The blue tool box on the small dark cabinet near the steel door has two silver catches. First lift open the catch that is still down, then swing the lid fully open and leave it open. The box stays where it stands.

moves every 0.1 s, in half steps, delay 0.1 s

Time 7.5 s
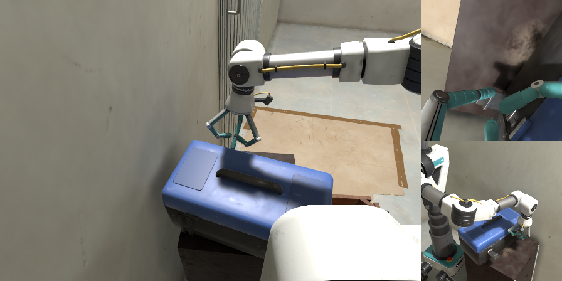C546 R517653391484598486467481408009t500500699i514508646m486508646e603561351

R577488445467494538500
R570494445467492538500
R561500445468490535500e573536466
R548504451469490534500
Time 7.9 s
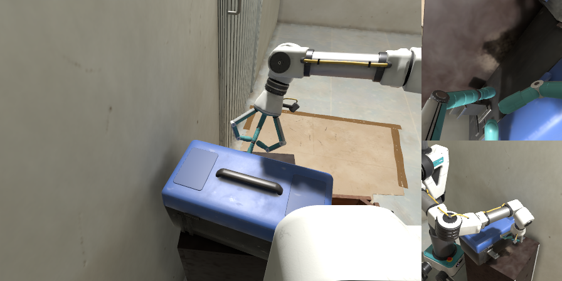C546 R528651381465588468477459412009t500500699i514508646m486508646e621567345

R535504461473490530500
R521502473481492523500
hold
R501498495
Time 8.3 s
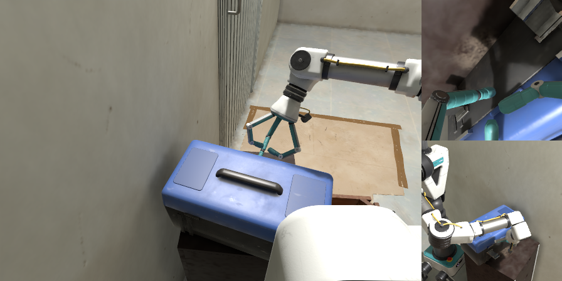C546 R532651376455578456488446417009t500500699i514508646m486508646e625572342

hold
hold
hold
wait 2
R499500498
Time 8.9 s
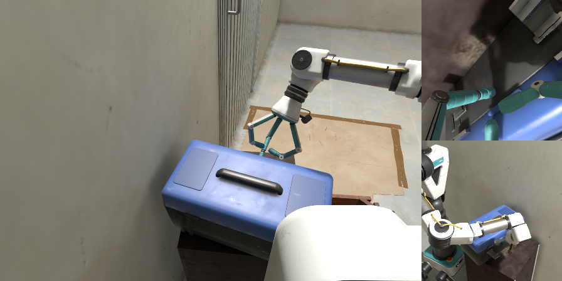C546 R532651375455577455488445417009t500500699i514508646m486508646e625572342

hold
hold
R496498489501500497500
R492498479
R492492475
